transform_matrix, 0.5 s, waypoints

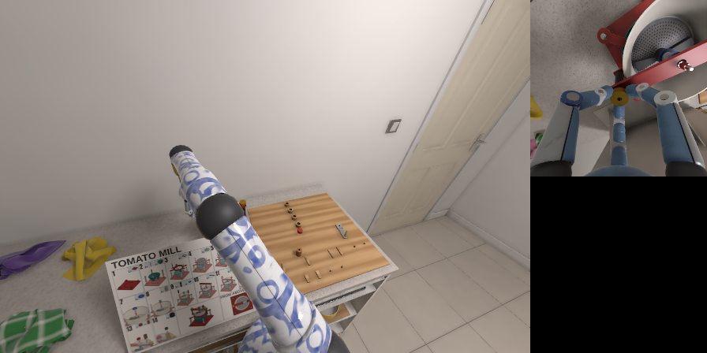R 602 239 1091, -1 1 -100, -86 -51 0, 22, tips 0 -18 146, 17 10 145, -16 10 146. Base. Camera 24 125 1621, 78 -24 -57, -30 -96 0
matrix: 0.506 -0.862 -0.005 0.602 -0.862 -0.506 0.013 0.239 -0.014 -0.002 -1.000 1.091; gripper: 0.022; thumb: 0.000 -0.018 0.146; index: 0.017 0.010 0.145; middle: -0.016 0.010 0.146
base: 0.000 0.000 0.000

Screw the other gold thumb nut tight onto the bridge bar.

matrix: 0.832 -0.555 -0.011 0.602 -0.555 -0.832 0.008 0.237 -0.014 -0.001 -1.000 1.088; gripper: 0.031; thumb: 0.000 -0.022 0.146; index: 0.021 0.012 0.145; middle: -0.020 0.013 0.145
